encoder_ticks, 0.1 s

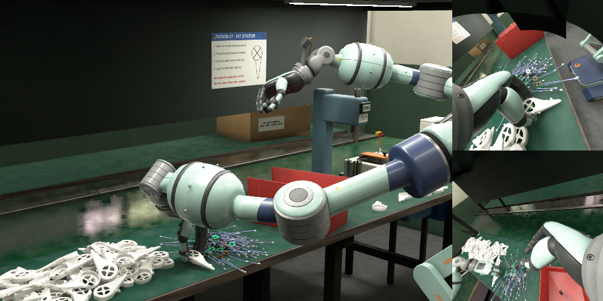R joints 99 8 -82 61 -75 51 -117, 636 168 311, -32 75 -58, 95 22 -24, 4, tips 15 33 125, 15 61 126, 6 44 74, -10 40 66. L joints 46 57 -26 59 96 -92 -81, 537 499 25, 0 -2 -100, -32 95 -2, 33, tips 15 -19 124, 24 -67 125, 6 -67 125, -10 -43 56. Torso joints 277. Camera -509 1371 539, 72 -67 -20, -68 -73 0
3174,2134,1118,2747,1194,2625,722,4,15,33,125,15,61,126,6,44,74,-10,40,66,2575,2692,1748,2714,3140,996,1124,33,15,-19,124,24,-67,125,6,-67,125,-10,-43,56,277

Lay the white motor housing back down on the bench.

3174,2134,1118,2746,1194,2625,722,4,15,33,124,15,60,126,6,44,73,-10,40,66,2573,2691,1748,2711,3140,997,1122,18,16,-39,120,22,-57,123,7,-58,122,-10,-43,56,277
